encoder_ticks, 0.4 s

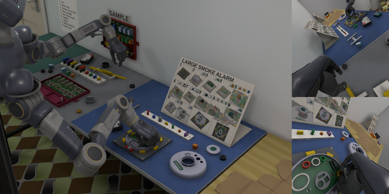R joints 36 56 -87 95 17 -89 81, 539 -155 20, 4 -2 -100, 89 -44 4, 3, tips 11 34 106, 19 60 108, 7 45 62, -10 42 56, -22 42 51. L joints 60 72 -52 47 87 -96 -78, 527 457 115, 0 0 -100, -49 87 0, 12, tips 15 -28 124, 15 -65 125, 7 -44 74, -10 -40 66, -21 -39 59. Torso joints 552. Base. Camera 209 -1402 1070, 21 82 -53, 97 -25 -1
2457,2687,1059,3127,2245,1032,2972,3,11,34,106,19,60,108,7,45,62,-10,42,56,-22,42,51,2727,2864,1455,2585,3038,958,1163,12,15,-28,124,15,-65,125,7,-44,74,-10,-40,66,-21,-39,59,552,0,0,2048

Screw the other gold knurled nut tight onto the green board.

2435,2682,1068,3110,2234,1006,3005,0,22,58,90,23,38,92,7,45,62,-10,43,56,-21,41,52,2725,2865,1455,2582,3038,958,1162,12,15,-28,124,15,-65,125,6,-44,73,-10,-40,65,-21,-39,59,552,0,0,2048
